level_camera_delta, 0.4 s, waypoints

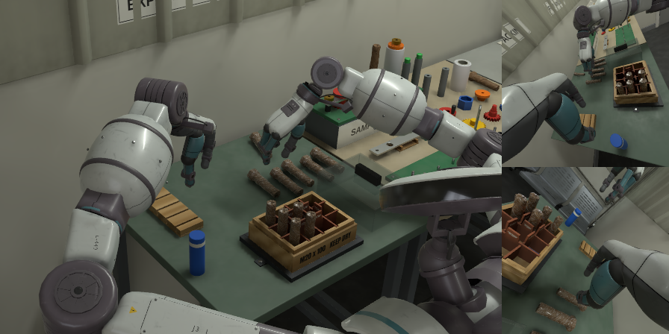R 99 994 1580, -15 97 16, -81 -3 -58, 23, tips 21 28 153, 23 88 155, 9 54 93. L -87 872 1318, -1 100 0, -37 0 -93, 34, tips 21 -20 153, 21 -95 155, 9 -54 93. Base. Camera 1126, 2 55 84, 100 -3 0

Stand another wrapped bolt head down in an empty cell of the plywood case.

R499575506503498501501t500501500i500499500m500500500 L500500500500500500499t500500500i500501500m500500500 B500500500
